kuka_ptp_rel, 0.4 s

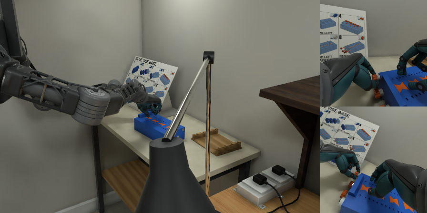R joints 66 20 -85 81 35 -41 64, 638 62 86, 12 30 -95, 93 31 21, 20, tips 15 29 124, 23 64 125, 6 64 125, -10 40 66. L joints 16 16 -17 93 18 -45 50, 653 148 54, 32 -55 -77, -93 -34 -14, 6, tips 16 -32 124, 17 -62 126, 6 -44 64, -10 -42 56. Torso joints 428. Base. Camera 271 -1178 595, 29 89 -34, 95 -31 0

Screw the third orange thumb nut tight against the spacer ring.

R: GRIP(20.1)
L: PTP_REL {A1 -1.20, A2 -0.31, A3 0.03, A4 0.47, A5 -2.06, A6 2.90, A7 -0.08}
L: GRIP(0.0)
L: SET_middle({middle_x 0.0, middle_y -1.0, middle_z -1.6})
L: SET_ring({ring_x 0.0, ring_y -1.0, ring_z -0.3})
